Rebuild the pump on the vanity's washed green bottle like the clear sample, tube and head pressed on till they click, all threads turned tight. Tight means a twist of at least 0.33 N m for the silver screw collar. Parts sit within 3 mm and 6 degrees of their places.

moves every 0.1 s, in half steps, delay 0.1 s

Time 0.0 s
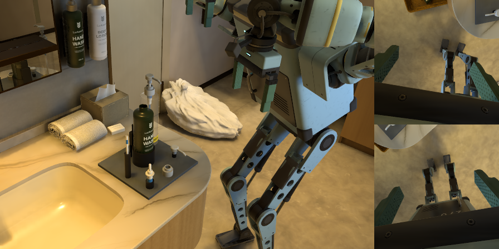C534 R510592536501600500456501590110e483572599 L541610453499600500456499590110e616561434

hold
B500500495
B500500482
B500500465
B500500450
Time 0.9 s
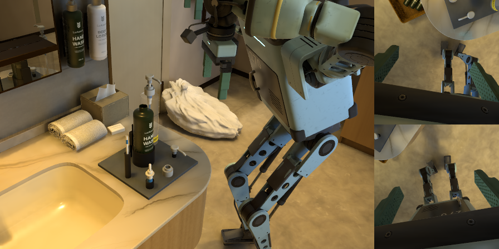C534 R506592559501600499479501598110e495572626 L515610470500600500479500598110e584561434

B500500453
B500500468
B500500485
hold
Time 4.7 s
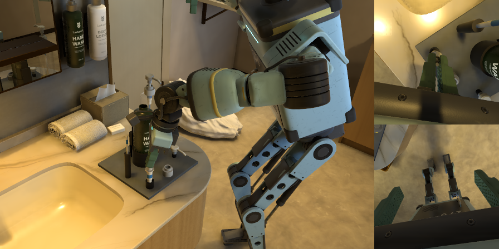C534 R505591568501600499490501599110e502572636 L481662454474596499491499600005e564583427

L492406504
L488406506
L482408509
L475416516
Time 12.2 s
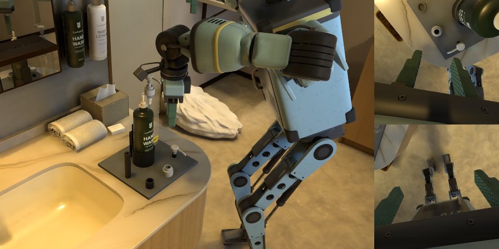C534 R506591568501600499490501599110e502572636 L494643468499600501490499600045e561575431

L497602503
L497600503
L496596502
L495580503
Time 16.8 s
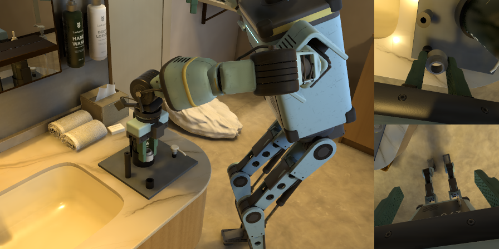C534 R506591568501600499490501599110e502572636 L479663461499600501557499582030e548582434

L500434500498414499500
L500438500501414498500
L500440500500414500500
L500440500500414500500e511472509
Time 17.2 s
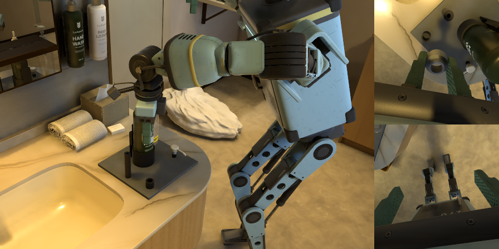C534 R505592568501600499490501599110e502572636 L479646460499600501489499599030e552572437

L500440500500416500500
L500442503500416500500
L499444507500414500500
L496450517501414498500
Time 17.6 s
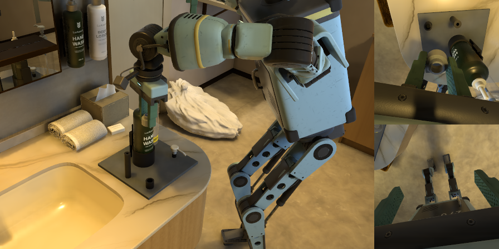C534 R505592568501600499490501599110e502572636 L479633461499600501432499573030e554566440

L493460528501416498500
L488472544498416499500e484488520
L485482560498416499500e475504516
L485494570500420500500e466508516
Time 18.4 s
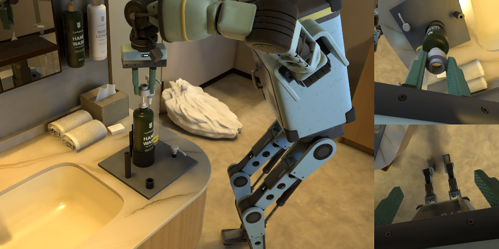C534 R505592568501600499490501599110e502572636 L475627482500600500404500473030e543566447

L497538503e495514493
L501528498e497510495
L501512498
hold
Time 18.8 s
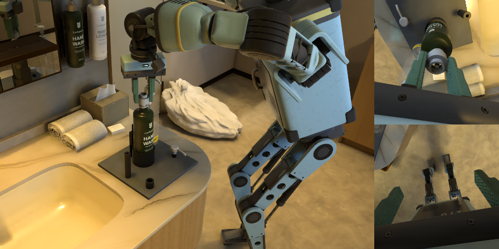C534 R506591568501600499490501599110e502572636 L474634483500600501405500470030e543568446

hold
hold
L498504499497498500500
L497508500
L499512502
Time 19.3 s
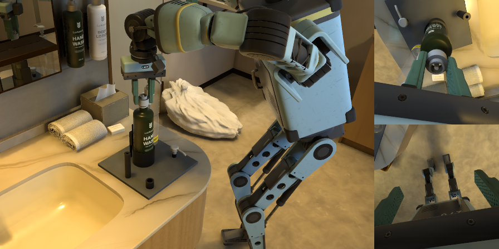C534 R505592568501600499490501599110e502572636 L474635483499600500405499469030e542568446

L500514500
L501516498
L501516498
hold
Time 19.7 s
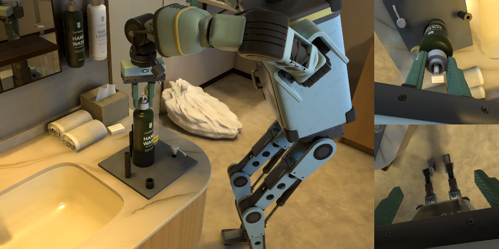C534 R505592568501600499490501599110e502572636 L474637483499600500405499469030e542569446

L500504500
hold
hold
L500504500500524500500
L500504500500552500500
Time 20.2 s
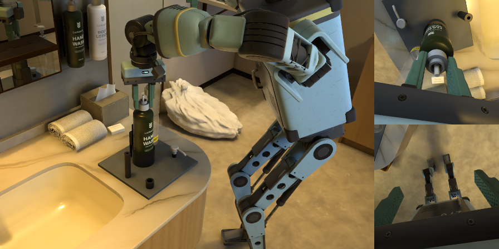C534 R506592568501600499490501599110e502572636 L474638483499600500403499475030e542569446

L500504500500578500500
L500504500500600500500
L501504498500610500500e497524487
L501504498498612499500
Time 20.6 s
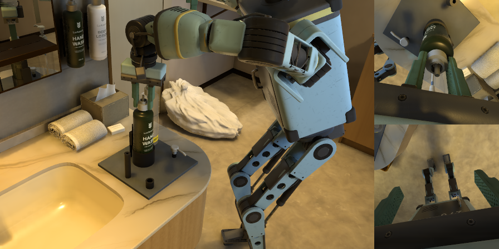C534 R505592568501600499490501599110e502572636 L474638483498600500409498542030e542573444

L500504497498612499500
L500504497498614499500
L500504497498614499500e498522490
L501504498498612499500
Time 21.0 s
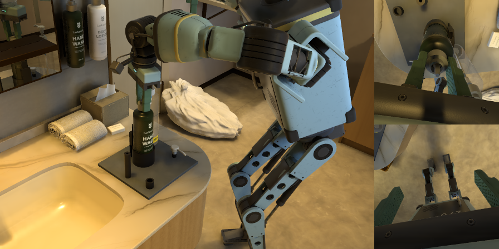C534 R506591568501600499490501599110e502572636 L474638483499600501471499596030e541577442

L500504497500612500500
L498504499498614499500
L498504499497614500500e495516496
L500504500499612502500
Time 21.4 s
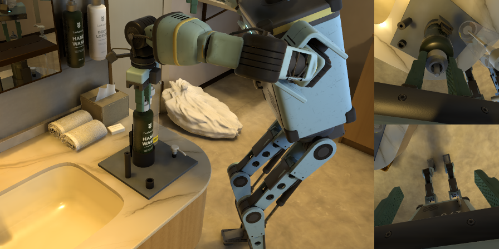C534 R506591568501600499490501599110e502572636 L474638483499600502551499586030e541580441

L500504497499614502500
L500504497500614500500e494516498
L498504499500614500500
L498502499499612502500
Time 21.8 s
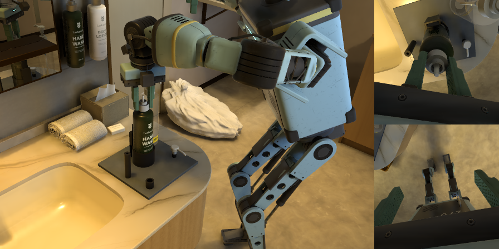C534 R506592568501600499490501599110e502573636 L474638483500600502598500519030e540583440

L500502500499612502500e497512497
L500502500499608502500
L498502499500590500500
L498502499500564500514
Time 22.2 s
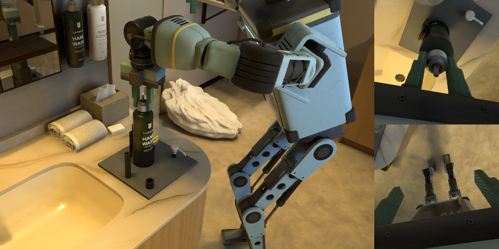C534 R506591568501600499490501599110e502572636 L474638482500600501584500445030e539584440

L500502500499534502500
L500502500499512502500
hold
L500500500500496500500
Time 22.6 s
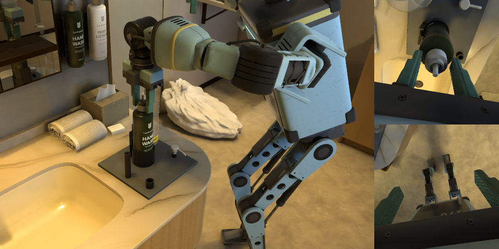C534 R505591568501600499490501599110e502572636 L474639482500600501574501433044e539585440

L500500500500476500500e498506499
L500500500500452500500
L500500500500422500500
L500498503500400500500
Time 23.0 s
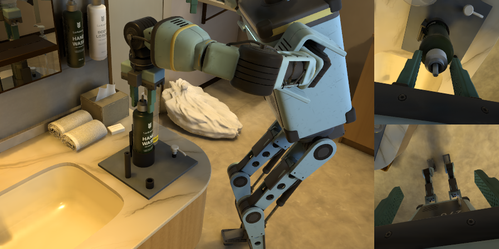C534 R505592568501600499490501599110e502572636 L474639482500600501593500463044e539584440

L500500503500392500500
L500500500502390501500e503494500
L500500500502388501500
L501502498500388500500
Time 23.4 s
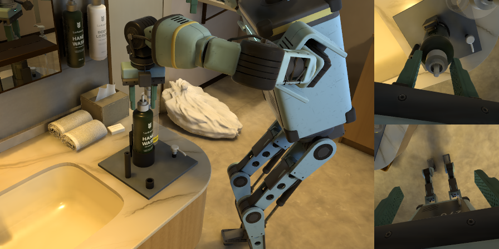C534 R505591568501600499490501599110e502572636 L474639483499600501590500543044e540582440

L500500500500390500500
L500498500500388500500e503490503
L500500500500388500500
L500500500502388501500
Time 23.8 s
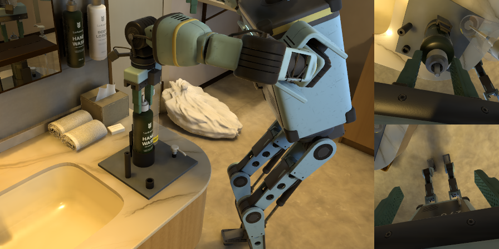C534 R505592568501600499490501599110e502572636 L474639482499600501529500596044e541579441

L500498500502388501500
L500500500500390500500e502490504
L500500500500388500500
L500500500502388501500
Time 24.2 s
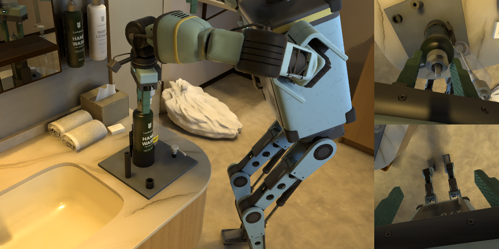C534 R505592568501600499490501599110e502572636 L474639483499600500448499585044e541576442

L500500500502388501500
L500500500500390500500e499488507
L500500500500390500500
L500500500500392500500
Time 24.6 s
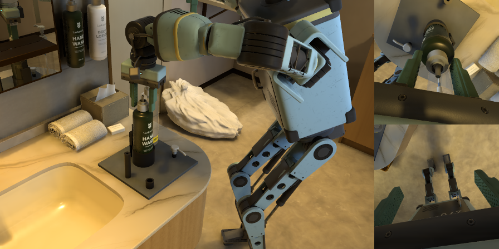C534 R506591568501600499490501599110e502572636 L474639483499600500402499519044e541572444

L500500500500412500500
L500500500500436500500
L500500500500466500500
L500500500502488501500
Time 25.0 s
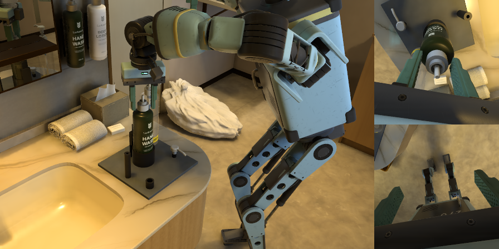C534 R505592568501600499490501599110e502572636 L474639483500600499405499470044e541569446

hold
L500500500500500500460
L500500500500502500460
L500500500500502500460
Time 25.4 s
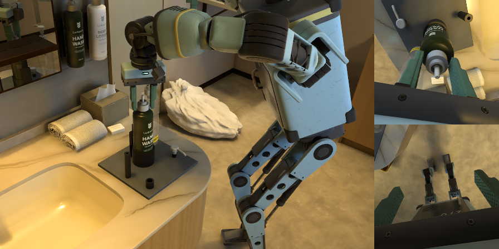C534 R505592568501600499490501599110e502572636 L474638483499600500405499469033e542570446

hold
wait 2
L500500500500522500500
L500502500500550500500
L500502500500578500500
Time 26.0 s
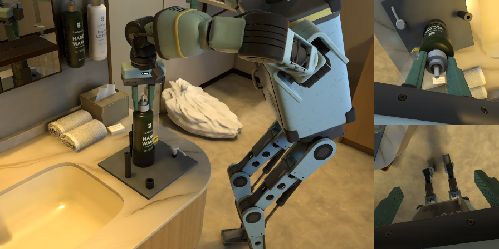C534 R505592568501600499490501599110e502572636 L474638482499600500403499475030e542570446

L500502500500600500500e500520487
L500502500498610499500
L500502500500610500500
L500502500500612500500
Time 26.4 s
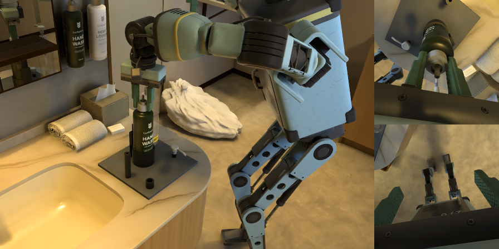C534 R505591568501600499490501599110e502572636 L474639483499600500415499552030e541574443

L500502500500612500500e498522490
L500502500500612500500
L500502500500612500500
L500502500499612502500
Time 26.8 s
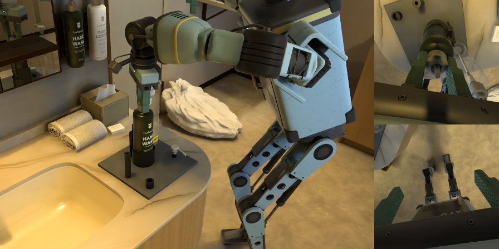C534 R505592568501600499490501599110e502572636 L474639483499600501482498598030e541578441

L500502500497612500500e497516495
L500502500498610499500
L498502499500610500500
L498502499500612500500
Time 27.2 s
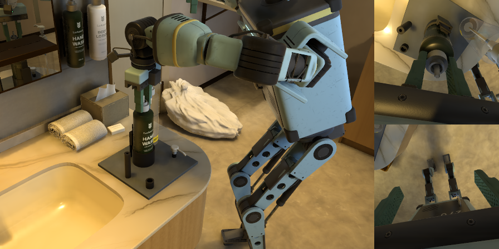C534 R506591568501600499490501599110e502572636 L474639483499600501552499586030e540580441

L500502500499614502500e497518495
L500502500499612502500
L500502500500612500500
L500502500500612500500
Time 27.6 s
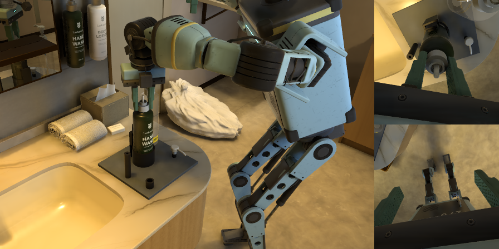C534 R506591568501600499490501599110e502572636 L474639483500600502598500518030e540583440

L500502500499606502500e497514497
L500502500499588502500
L500502500500564500514
L500500500500534500500
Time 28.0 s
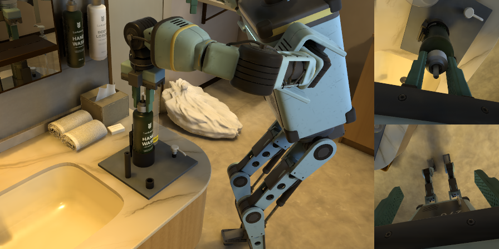C534 R505592568501600499490501599110e502573636 L474639483500600501580500440033e539585440

L500500500
L500498500499502502500
L500500500500496500500
L500500500500476500500
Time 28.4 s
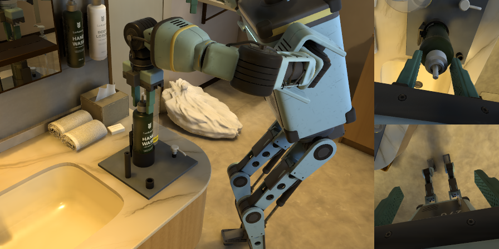C534 R505591568501600499490501599110e502572636 L474639483500600501574500433044e539585440

L500500500500452500500
L499500502500424500500
L500500500500400500500e503494500
L500500500500390500500
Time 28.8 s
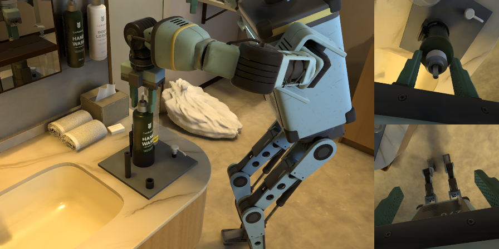C534 R505592568501600499490501599110e502572636 L474639483500600501596500471044e540584440

L498500499502388501500
L500502500500388500500e502494501
L500498500500390500500
L500500500500390500500
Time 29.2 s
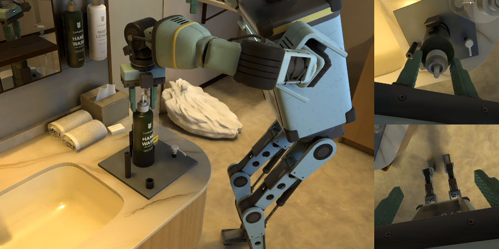C534 R505592568501600499490501599110e502572636 L474639483499600501585500552044e540582440

L500498500502388501500
L500500500500388500500e503490503
L500500500500388500500
L500502500500388500500
